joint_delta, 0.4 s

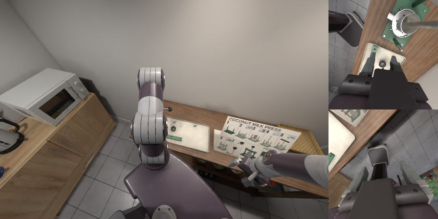R joints -11 14 6 137 0 24 11, 321 -139 265, 0 0 -100, 0 -100 0, 94. L joints 48 4 57 98 -1 21 88, 256 410 169, -1 0 -100, 71 70 -1, 44. Torso joints 827. Base. Head 47 52. Camera -8 57 876, 42 45 -79, 73 -68 0

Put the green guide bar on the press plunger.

R500500500500501500499500 L385579585483509350524503 B500500500
